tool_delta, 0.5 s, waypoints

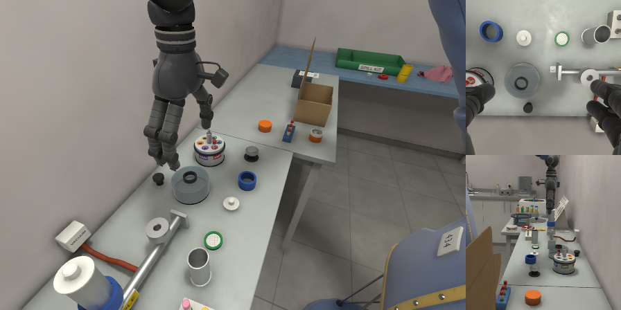R -85 274 369, 0 100 0, -41 0 -91, 124, tips 0 -75 176, 15 71 178, -15 71 178. Camera 545, 2 65 76, 100 -3 0

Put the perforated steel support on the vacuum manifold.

R521393556500500462466t500514500i500478500m500478500
